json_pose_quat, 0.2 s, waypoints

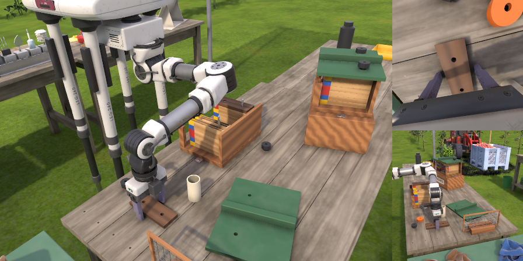R 596 -376 14, 0 -1 -100, 2 100 -1, 76. Base. Camera 1127 -766 672, -55 64 -53, 77 63 -5
{"arm": {"position": [0.596, -0.376, 0.014], "rotation": [0.001, 0.009, 1.000, -0.003], "gripper": 0.076}, "base": [0.000, 0.000, 0.000]}

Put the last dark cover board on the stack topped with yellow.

{"arm": {"position": [0.597, -0.376, 0.014], "gripper": 0.044}}
